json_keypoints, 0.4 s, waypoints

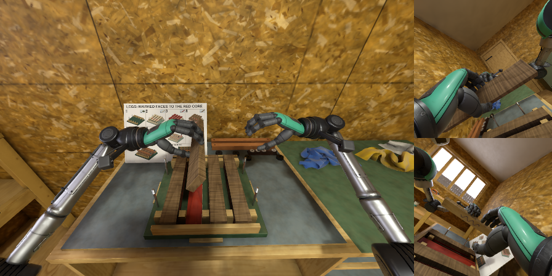R 491 -150 648, -2 81 -59, -2 59 81, 56, tips 15 11 124, 21 82 126, 4 82 125, -12 83 122, -28 85 109. L 455 36 646, 2 -83 -55, -1 55 -83, 41, tips 16 -18 124, 21 -74 125, 4 -74 126, -13 -74 121, -28 -70 109. Base. Head 0 26. Camera 135 0 871, 85 0 -52, 0 -100 0
{"right": {"points": [493.7, -246.4, 719.3, 491.6, -172.1, 617.7, 490.2, -127.3, 678.8], "thumb": [14.9, 11.4, 124.2], "index": [20.7, 82.2, 125.5], "middle": [4.1, 82.3, 125.0], "ring": [-12.4, 82.9, 121.9], "little": [-27.7, 84.6, 109.4]}, "left": {"points": [452.6, 135.9, 711.8, 454.2, 52.6, 620.1, 454.9, 18.8, 671.4], "thumb": [16.0, -17.6, 124.4], "index": [20.6, -74.1, 125.4], "middle": [4.1, -74.0, 125.5], "ring": [-12.5, -74.1, 121.3], "little": [-27.8, -69.8, 109.1]}, "base": [0.0, 0.0, 0.000], "head": [0.000, 0.452]}

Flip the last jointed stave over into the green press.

{"right": {"points": [494.7, -276.8, 701.3, 493.5, -255.3, 577.3, 492.2, -187.6, 612.5], "thumb": [14.6, 11.2, 124.8], "middle": [4.1, 82.6, 125.1], "ring": [-12.4, 83.0, 121.9]}, "left": {"points": [464.5, 100.7, 700.8, 465.9, 59.5, 585.7, 466.7, 19.4, 609.5], "thumb": [16.2, -60.7, 108.5], "index": [19.8, -50.2, 119.1], "middle": [4.7, -59.7, 121.3], "ring": [-12.0, -68.6, 120.1], "little": [-27.7, -69.7, 109.0]}}
